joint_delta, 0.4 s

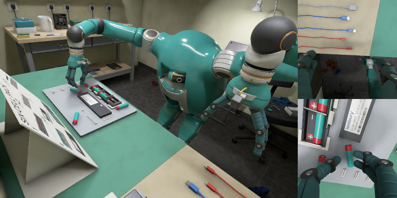R joints 101 84 -65 105 96 -87 27, 523 -293 886, 8 3 -100, 94 33 8, 26, tips 0 -22 146, 12 21 147, -12 21 146. L joints 153 103 -105 100 -69 104 -63, 442 419 1037, 0 0 -100, 0 -100 0, 126, tips 0 75 145, 12 -74 147, -12 -74 147. Torso joints 370. Base. Camera 855 503 1324, -63 -58 -52, -72 69 10

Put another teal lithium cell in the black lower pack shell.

R496470492441496487429501t500500500i500500500m500501500 L500500500499500500499500 B500500500
